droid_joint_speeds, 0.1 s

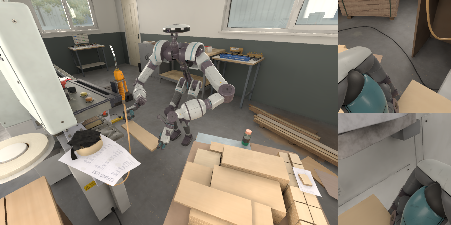R joints 47 39 -47 114 -14 -77 132, 699 -184 626, 58 32 -75, 48 -88 -1, 0, tips 30 54 100, 26 61 154, 8 55 93. L joints 82 54 -75 99 27 -54 113, 793 272 631, 21 -42 -88, -75 -65 13, 0, tips 29 -55 100, 25 -65 155, 9 -55 93. Torso joints 355. Base. Camera 1434 854 1461, -69 -50 -52, -58 82 -3

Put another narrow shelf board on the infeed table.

[0.19, 0.07, 0.12, 0.38, 0.27, -0.40, -0.22, 1.00, 0.000, 0.000, 0.000, 0.000, 0.000, 0.000, 0.000, 0.000, 0.000, 0.28, 0.15, 0.06, 0.29, 0.32, -0.28, -0.12, 1.00, 0.000, 0.000, 0.000, 0.000, 0.000, 0.000, 0.000, 0.000, 0.000, -0.008, 0.000, 0.000, 0.00]
